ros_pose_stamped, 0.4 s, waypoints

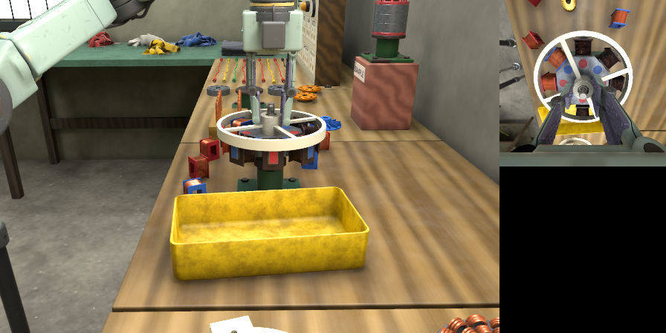R 658 122 147, 0 0 -100, 99 13 0, 31. Base. Camera 708 -534 328, -12 92 -38, 99 12 -1
pose: {position: {x: 0.6581, y: 0.1224, z: 0.1474}, orientation: {x: -0.658, y: -0.753, z: -0.001, w: 0.000}}
gripper: {position: 0.0314}
base: {forward: 0.0000, left: 0.0000, turn_left: 0.000}

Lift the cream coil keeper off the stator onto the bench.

pose: {position: {x: 0.6623, y: 0.1232, z: 0.2095}, orientation: {x: -0.657, y: -0.754, z: -0.002, w: -0.001}}
gripper: {position: 0.0218}
